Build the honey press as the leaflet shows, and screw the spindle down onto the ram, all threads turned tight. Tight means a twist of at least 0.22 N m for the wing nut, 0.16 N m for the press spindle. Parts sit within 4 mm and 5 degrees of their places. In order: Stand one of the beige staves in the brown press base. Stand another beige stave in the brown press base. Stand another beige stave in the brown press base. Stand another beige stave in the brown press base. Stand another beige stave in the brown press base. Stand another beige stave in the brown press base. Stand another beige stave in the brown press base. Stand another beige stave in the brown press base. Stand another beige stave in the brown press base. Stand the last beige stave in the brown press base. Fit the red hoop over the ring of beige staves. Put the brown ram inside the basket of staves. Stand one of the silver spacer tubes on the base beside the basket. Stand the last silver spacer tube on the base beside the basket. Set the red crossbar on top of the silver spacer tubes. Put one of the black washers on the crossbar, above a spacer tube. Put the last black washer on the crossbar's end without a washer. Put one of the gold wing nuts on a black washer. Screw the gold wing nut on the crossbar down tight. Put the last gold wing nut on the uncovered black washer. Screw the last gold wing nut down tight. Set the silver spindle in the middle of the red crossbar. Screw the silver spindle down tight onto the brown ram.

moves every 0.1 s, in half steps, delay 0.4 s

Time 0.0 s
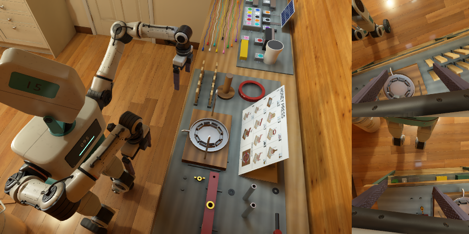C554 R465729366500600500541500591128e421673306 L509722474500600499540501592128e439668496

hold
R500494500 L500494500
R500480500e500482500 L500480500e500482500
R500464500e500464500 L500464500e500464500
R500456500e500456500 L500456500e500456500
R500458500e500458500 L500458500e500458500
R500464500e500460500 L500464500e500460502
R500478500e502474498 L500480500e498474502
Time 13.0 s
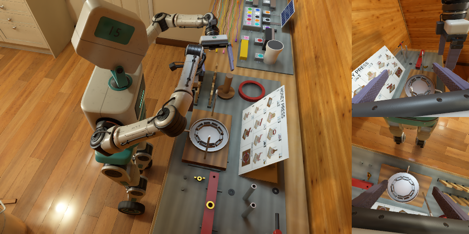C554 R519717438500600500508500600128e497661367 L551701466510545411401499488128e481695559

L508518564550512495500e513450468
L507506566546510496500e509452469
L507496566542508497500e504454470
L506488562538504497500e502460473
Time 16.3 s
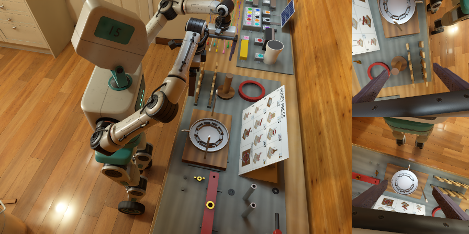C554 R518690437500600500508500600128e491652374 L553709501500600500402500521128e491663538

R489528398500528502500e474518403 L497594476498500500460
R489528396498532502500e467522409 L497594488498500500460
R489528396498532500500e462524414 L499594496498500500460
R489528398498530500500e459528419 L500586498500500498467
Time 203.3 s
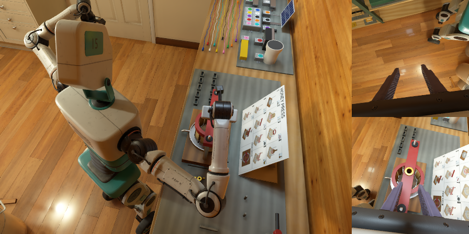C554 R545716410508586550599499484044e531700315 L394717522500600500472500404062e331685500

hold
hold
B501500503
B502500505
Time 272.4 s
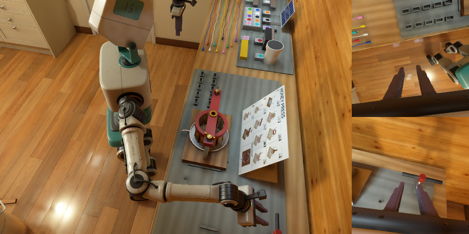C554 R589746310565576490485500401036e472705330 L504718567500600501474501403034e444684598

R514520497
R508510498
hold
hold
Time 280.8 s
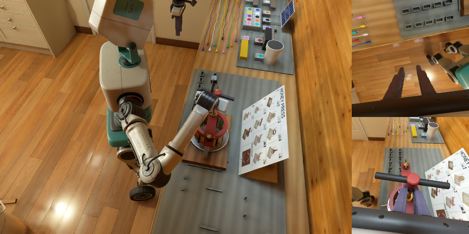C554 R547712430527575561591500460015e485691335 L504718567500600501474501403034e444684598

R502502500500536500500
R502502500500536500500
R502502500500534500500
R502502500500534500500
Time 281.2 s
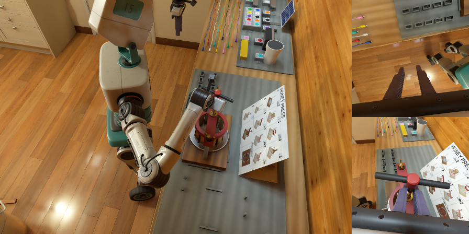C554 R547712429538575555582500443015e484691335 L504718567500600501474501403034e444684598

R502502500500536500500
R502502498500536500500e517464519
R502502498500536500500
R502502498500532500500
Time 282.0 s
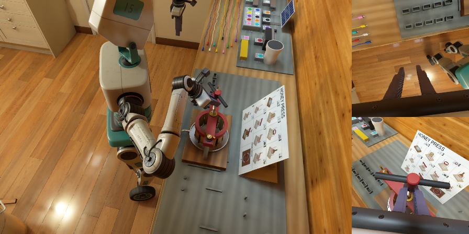C554 R548712429561575526539500408015e489681340 L504718567500600501474501403034e444684598

R500502500500500500521
hold
hold
hold
hold
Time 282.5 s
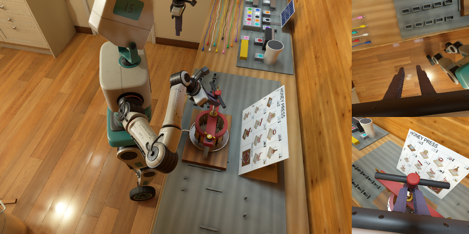C554 R548712428563575521531500405015e491678342 L504718567500600501474501403034e444684598

hold
R496496499
R489486496
R478474493499500504500
R469464491497500507500
R470466493496500511464
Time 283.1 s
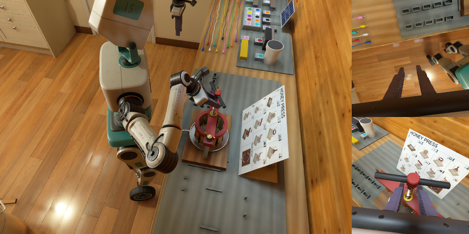C554 R548713428563575521531500405036e491678342 L504718567500600501474501403034e444684598

R480478494494500520500e501472514
R489490496493500522500e506470519
R493494497493500522500
R493496497493500522500
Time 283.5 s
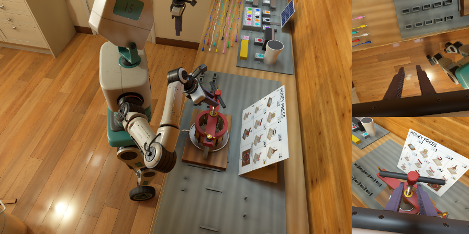C554 R543707427561576520531500405036e489676342 L504718567500600501474501403034e444684598

R493496497493500524500
R494496499493500524500
R494496499493500522500
R493496497491500523500
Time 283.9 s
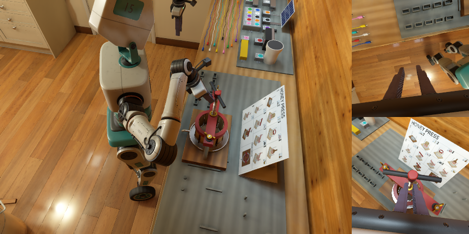C554 R540704426549586516531501405001e490670346 L504718567500600501474501403034e444684598

R495494497493500522500
R496494499493500522500
R493494497493500522500
R493494497493500522500
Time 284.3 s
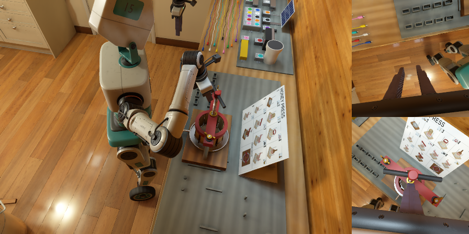C554 R539703426534593512531501405000e495666351 L504718567500600501474501403034e444684598

R493494497493500522500
R494494499494500518500e510484526
R496494499495500513500
R498496498496500509500e501488512
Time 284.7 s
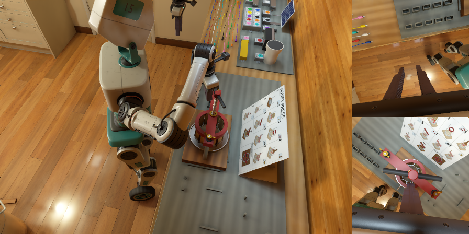C554 R537701425515599506531501405000e499663357 L504718567500600501474501403034e444684598

hold
R500500500
hold
hold
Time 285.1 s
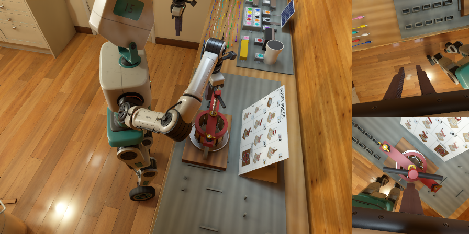C554 R536700425502600501531501405000e502660363 L504718567500600501474501403034e444684598

R506502534
R513502567
R536502568500498500500
R558502548
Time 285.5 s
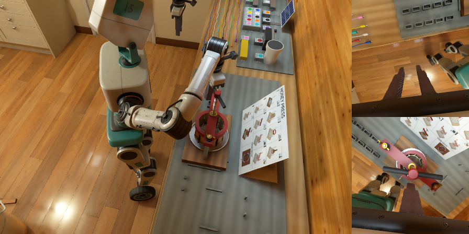C554 R536700425499600500531500405000e502659364 L504718567500600501474501403034e444684598

R573504516502498498500
R575504485
R560504456e505510495
R536502432500498500500e491508471
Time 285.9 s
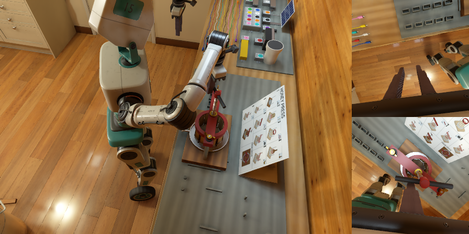C554 R539700435499600499532500405000e506657373 L504718568500600501474501403034e444684598

R505502423e472502451
R475502428500498498500e459500437
R445502449e457504438
R428502473500498500500e461506447
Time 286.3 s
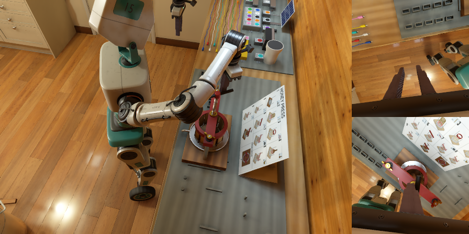C554 R554701434499600500533500406000e511658378 L504718567500600501474501403034e444684598

R426502507e473498471
R435502537500498502500
R459502563
R485502577500496502500
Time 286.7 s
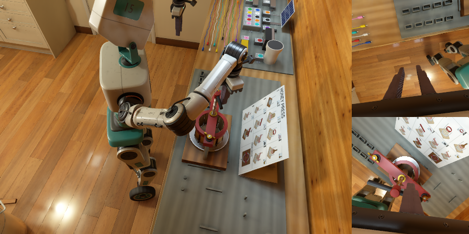C554 R550702419500600500534500406000e503659366 L504718567500600500474501403034e444684598

R519502574
R548502559500498500500
R567504532
R577504503e524504535
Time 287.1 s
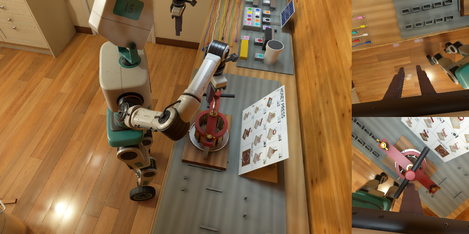C554 R537702423500600500535501406000e500658364 L504718567500600501474501403034e444684598

R569502468500498500500
R550502441
R520502426
R489504425500498498500
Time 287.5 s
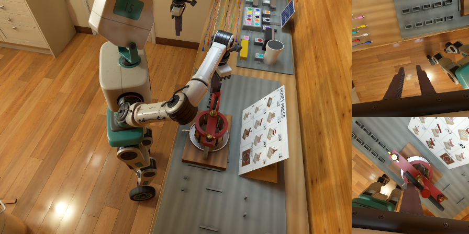C554 R545703438499600500537500407000e507656376 L504718567500600501474501403034e444684598

R457502438500496498500
R435502459
R426502490e464500461
R427502523500498502500
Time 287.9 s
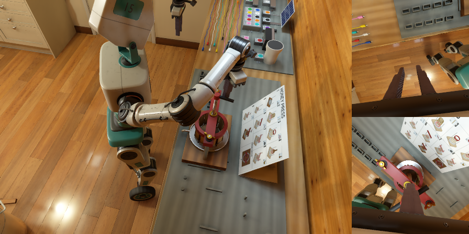C554 R556703427499600500538501407000e508658374 L504718567500600501474501403034e444684598

R446502553
R471502570
R503502577500498500500
R534502568
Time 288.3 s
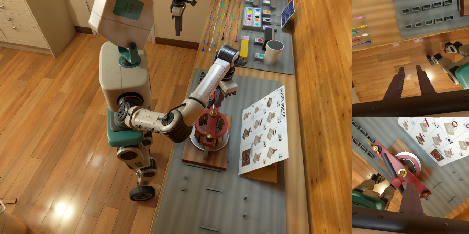C554 R544704418500600500539500408000e501661361 L504718567500600500474501403034e444684598

R560502546500498500500e531490556
R574504518e529500545
R572504484500498500500e521512520
R561502453e511516493
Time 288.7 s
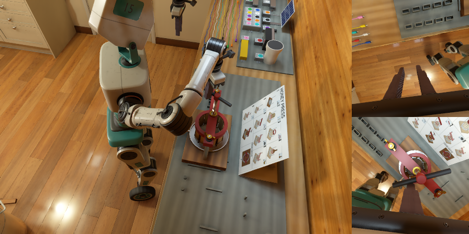C554 R537704432500600500541500409000e503657368 L504718567500600501474501403034e444684598

R536502432502498500500e497516468
R507502423
R474502430500498498500
R445502447
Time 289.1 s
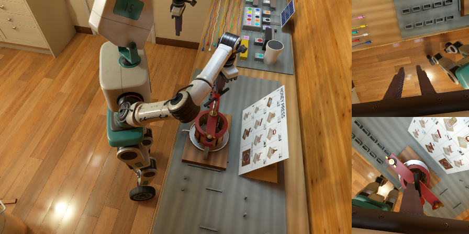C554 R551705436499600500542500409000e509657378 L504718568500600501474501403034e444684598

R427502476498498500500
R424502507
R437502539500498502500e485486499
R457502563500498502500
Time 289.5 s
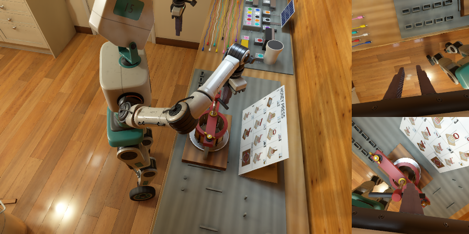C554 R554705421499600501543501410000e506660368 L504718567500600500474501403034e444684598

R486502575
R519502576500498500500
R550502558
R569504534502496500500
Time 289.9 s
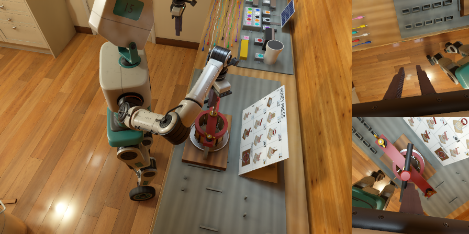C554 R539706421500600500544500410000e500660361 L504718567500600501474501403034e444684598

R574504500
R569502468500498500500
R548502442e500510482
R524504425e484510458
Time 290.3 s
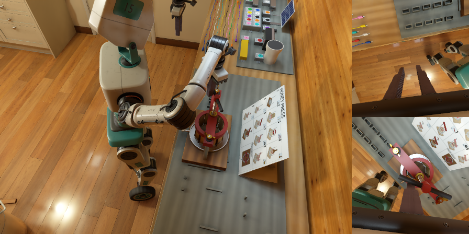C554 R541706436499600500546500411000e506656373 L504718567500600501474501403034e444684598

R489502425500498498500
R459502436
R436500463500498500500
R427500486500498500500
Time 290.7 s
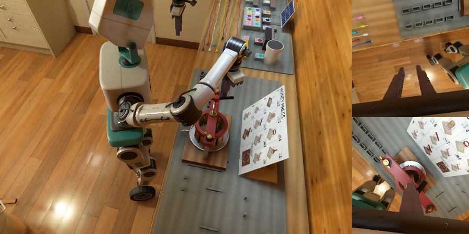C554 R555707431499600500547501412000e510659375 L504718567501600501474501403034e444684598

R452490498
R484476502
R501460506
R505452511500500502540
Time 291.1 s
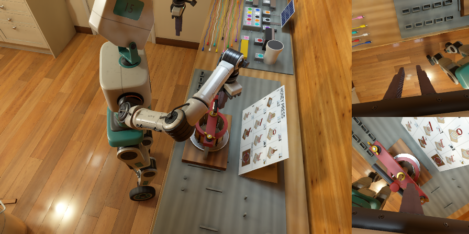C554 R548708418500600500548500412000e503662362 L504718567500600500474501403034e444684598

R511466528500500500540e508472537
R520486545500500500540
R520498543500500500536
R513502530
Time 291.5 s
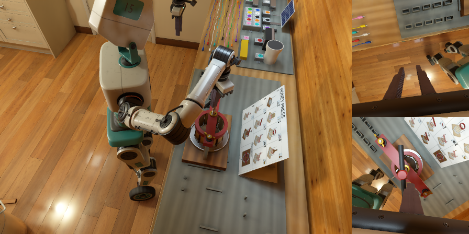C554 R542703418500600500549500413000e501661361 L504718567500600501474501403034e444684598

R505500515
R501500504
R500500500500500500500
hold
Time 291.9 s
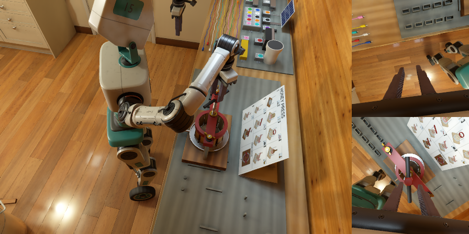C554 R545698426499600500549500413044e503656369 L504718567500600501474501403034e444684598

hold
R502502500500496500500
R502506498500492500500
R502510498500488500500
R500516500500486500500
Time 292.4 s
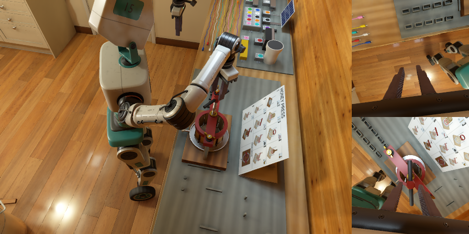C554 R546698428499600500549500413044e504656371 L504718567500600501474501403034e444684598

R500528500500490500500
R500538500500494500500
R500536500
R500528500
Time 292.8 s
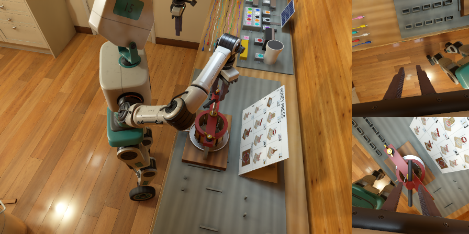C554 R546699428499600500554500416044e505657370 L504718567500600501474501403034e444684598

R500516500
hold
hold
R500498500500500500460
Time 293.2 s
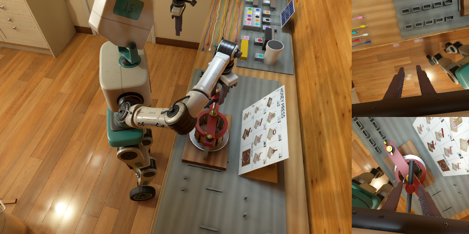C554 R546706428499600500558500419044e506660368 L504718567500600501474501403034e444684598

R500498500500500500460
R500500500500500500460
R500500500500500500466
hold
hold
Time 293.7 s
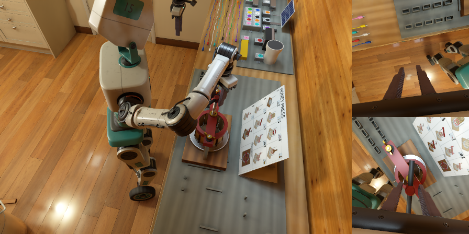C554 R546708428499600500558500419043e506660368 L504718567500600501474501403034e444684598

R500500500500506500500
R500500500500532500500e492490502
R500500500500560500500
R500500500500572500500
R500500500500572500500
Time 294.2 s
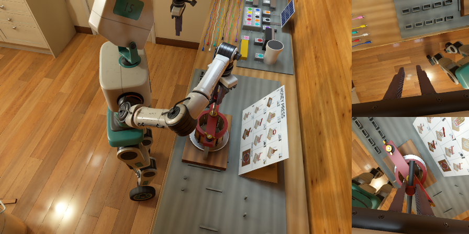C554 R546708428499600500558500418025e506660368 L504718567500600501474501403034e444684598

R500500500500572500500e487482505
R500500500500572500500
R500498500500574500500
R500498500500572500500
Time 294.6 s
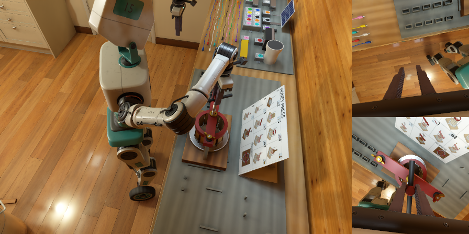C554 R546708428499600500523500403025e504658368 L504718567500600501474501403034e444684598

R500498500500556500500
R500498500500542500500
R500498500500536500500
R500498500500532500500
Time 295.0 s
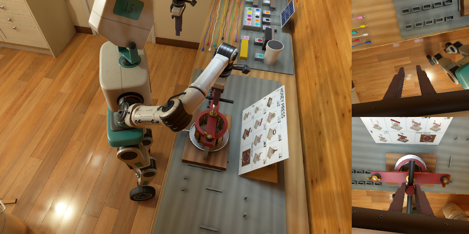C554 R546708428500600501462500408025e502655369 L504718567500600501474501403034e444684598

R500498500500522500500e491490504
hold
hold
hold
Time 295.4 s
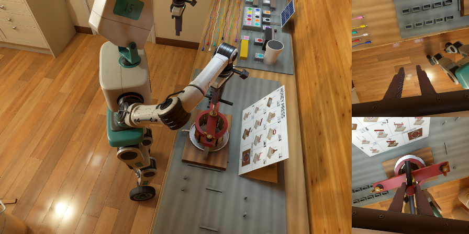C554 R546708428500600500436500423025e500653369 L504718567500600501474501403034e444684598

hold
hold
R500496500
hold
hold
R500496500500504500519
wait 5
R500496500
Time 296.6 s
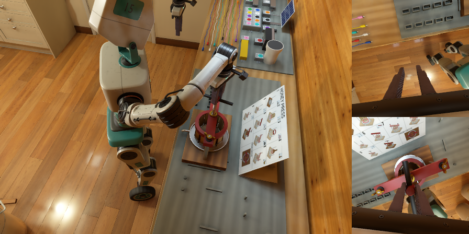C554 R546708428500600500432500427025e499652370 L504718567500600501474501403034e444684598

R500484500
R500462500
R498438502
R499428504500500500540
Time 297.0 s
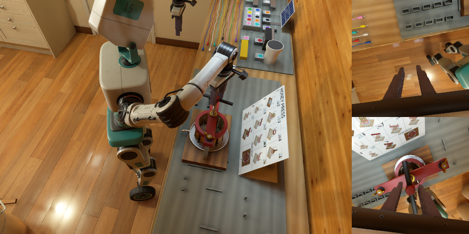C554 R546708428500600500431500428044e499652370 L504718567500600501474501403034e444684598

R498434502500500500540
R503452485500500498540
R509476457499500494540
R517496429495500489537
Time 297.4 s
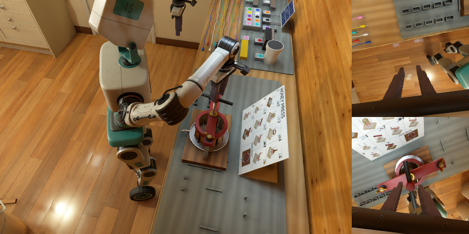C554 R546699428500600501431500428044e499650372 L504718567500600501474501403034e444684598

R522510407493502477500e463516437
R526514398491502469500
R526516398489500468500e465546418
R526520400489500468500e477566417
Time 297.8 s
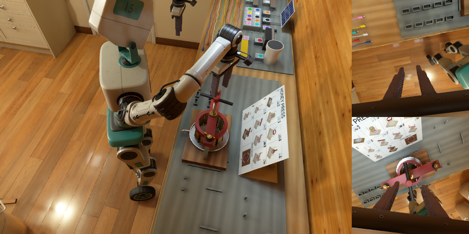C554 R547689424502600500431502428074e497648373 L504718568500600500474501403034e444684598

R528522399488500466500e476576421
R524526400488500472500e476582430
R521528405491498479500e479580443
R517534420493500487500
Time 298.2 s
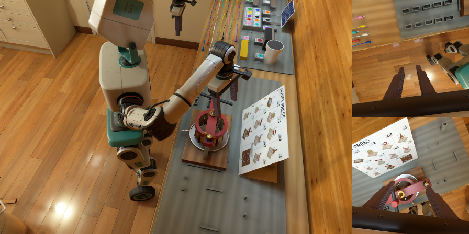C554 R552691402522597494432511428089e489655357 L504718567500600500474501403034e444684598

R512542444
R506542470
R502536489
R500522498500500500500
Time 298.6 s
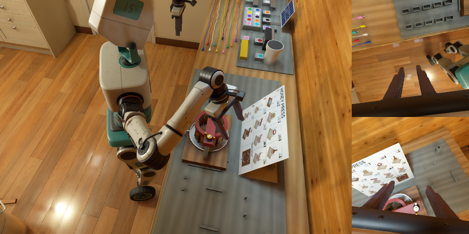C554 R558697381543590488436521426089e484673341 L504718567500600500474501403034e444684598

R500508500
hold
hold
hold
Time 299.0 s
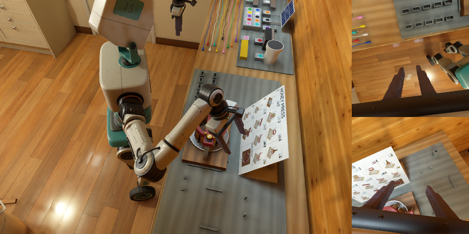C554 R560706372545588486436521426089e481682336 L504718567500600500474501403034e444684598

hold
hold
hold
hold
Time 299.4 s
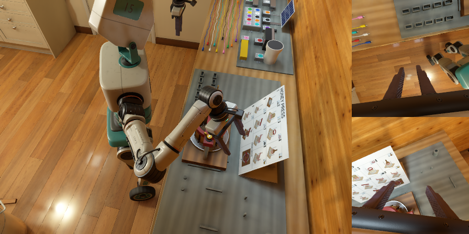C554 R560707372545588486436521426089e481682336 L504718567500600501474501403034e444684598

hold
hold
hold
hold
